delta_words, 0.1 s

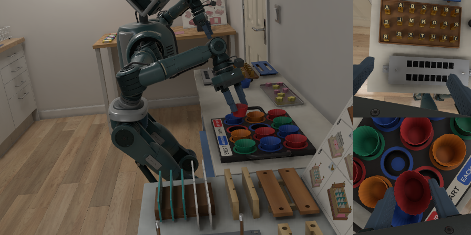R 165 448 1246, 29 91 -28, -68 -1 -73, 49. L 140 334 2053, 37 93 -6, -15 -1 -99, 110. Base. Camera 1403, -4 35 94, 100 10 0

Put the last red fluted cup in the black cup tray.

R left 8 down 14 near 20 cw 1 close 2 L right 0 B500500500
